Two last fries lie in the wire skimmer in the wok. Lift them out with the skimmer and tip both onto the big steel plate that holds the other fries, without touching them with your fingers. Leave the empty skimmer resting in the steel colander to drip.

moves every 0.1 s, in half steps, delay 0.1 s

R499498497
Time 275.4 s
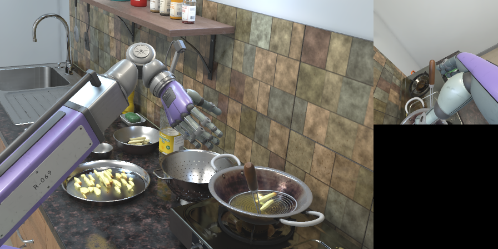C521 R520594492586550504497513401093t515490622i521603619m504605623r487605619l472601598e462581500

Rt507504501i500503499m500501500
Rt534523501i501509496m500510498r500504498
Rt556553489i503523487m500522492r498514493l497504497
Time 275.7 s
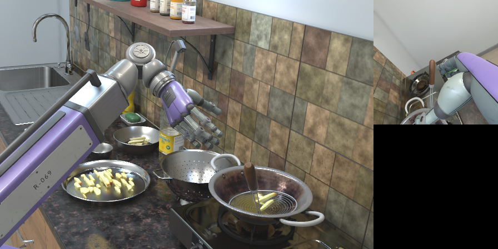C521 R520594492586550504497513401093t519492623i521605618m504606623r487606619l472601598e462580500

Rt551578469i505529479m500531485r497523486l494509493
Rt515586455i504526478m501534477r496529478l491515487
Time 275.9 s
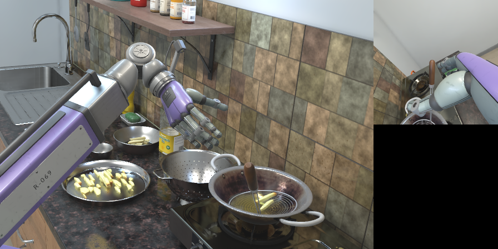C521 R520594492586550504497513401081t562524619i523620611m504621618r486614615l470604597e462580500

Rt486565461r497520483l492515485
Rt480534479i501503496m500509492l495506494
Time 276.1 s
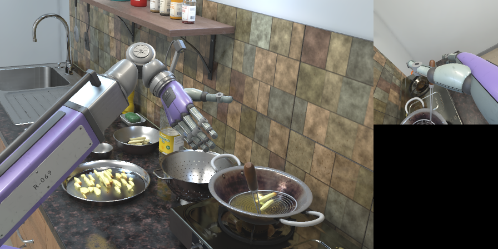C521 R520594492586550504497513401044t577581588i526637597m504643604r484633602l464614589e462580500

Rt490511493i500496504m500499500r499505495l498502497
Rt496502500i499484513m500493506r500499501l499499501
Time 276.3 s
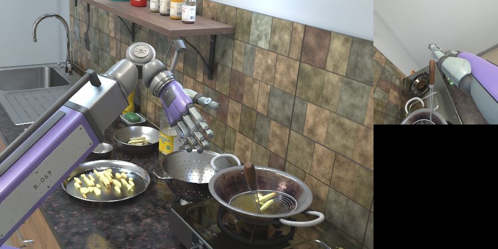C521 R520594492586550504497513401028t562600576i526638595m504648599r483639596l461618584e462580500

Rt501498502i498467516m500472516r501484511l501493506
Rt503496504i498459511m500456515r503463517l503478512
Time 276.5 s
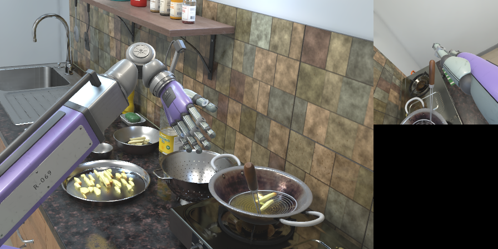C521 R520594492586550504497513401019t560601576i526628603m504643604r483638596l461618584e462580500

Rt505495503m500457509r503459513l505466511
Rt503497502m500475502r502467504l504470506
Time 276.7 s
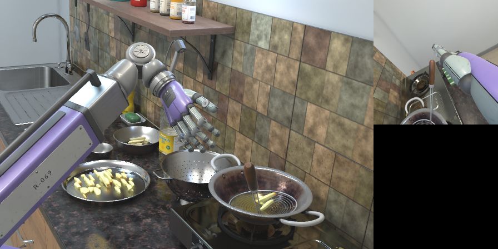C521 R520594492586550504497513401000t563598578i524600612m504612617r485614610l463604594e462580500

Rt501498501i499493498m500489499r501481500l503482501
Rm500495499r500491499
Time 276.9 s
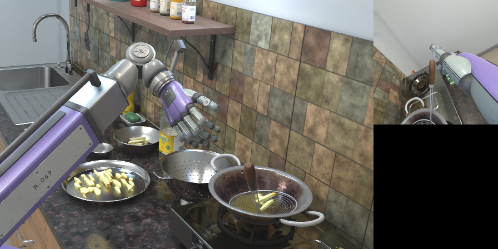C521 R520594492586550504497513401000t564596579i524592611m504597617r486593612l466583597e462580500

Ri500496499m500495499r500495499l501495499
R503498497i499487498m500485497r501486497l502487497
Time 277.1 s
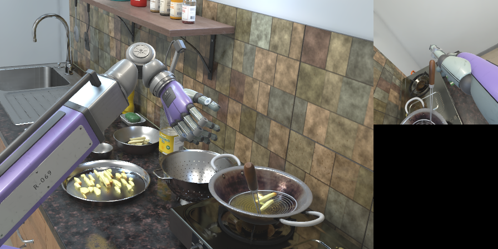C521 R520594492586550504497513401000t564596580i523589610m505594616r486588611l467579597e462580500

R509498499497498503500i499485497m500483497r501483497l502485497
R516494502492494505500i499485497m500484496r501484496l502488497
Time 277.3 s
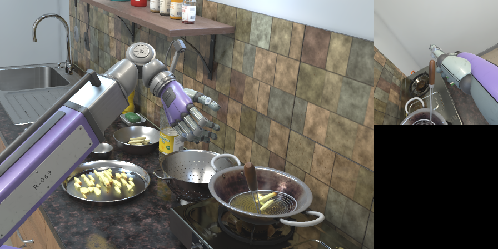C521 R520594492586550504497513401000t564596580i523582609m505585615r487580610l468571596e463580501

R526492503486490510500i500490497m500489497r501490497l501492497
R537490503482488515500i500497499m500496499r500497499l500497499
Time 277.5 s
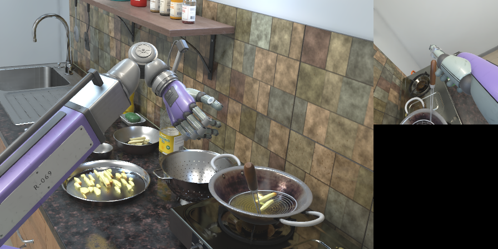C521 R522594493585553505500509400000t564596580i522573607m505575613r487570607l469564594e465580501

R547488504477484517500t498501500i500496498m500496498r500496498l500497499
R551488506474482518500t496502499i500496498m500495498r500496498l500497499
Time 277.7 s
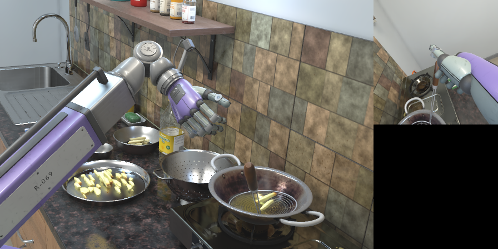C521 R526593493581558504504503400000t564596580i522570606m505572612r488568607l469562593e469578502

R551490506472482520500t494503499i500495498m500495497r500495498
R550492503471482521500t494503499i500496498m500495498r500496498l501497499
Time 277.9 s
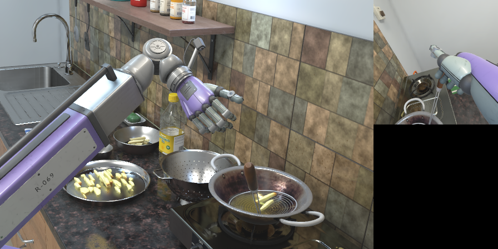C521 R532592494577564504510494401000t562597579i522567604m505569610r488565605l470559592e474576503

R546494502471480521500t504498501i500499500m500499499r500498499l501498499
R544496501471480521500
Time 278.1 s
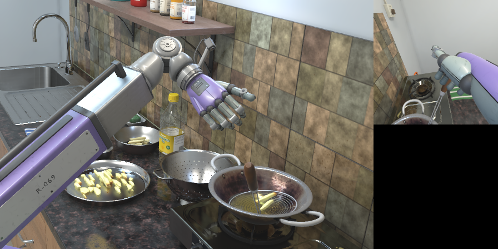C521 R536592495572570502517484403000t558599579i522565603m505566609r487563604l470558592e479575504

R540496500470480519500
R537498498470482519500
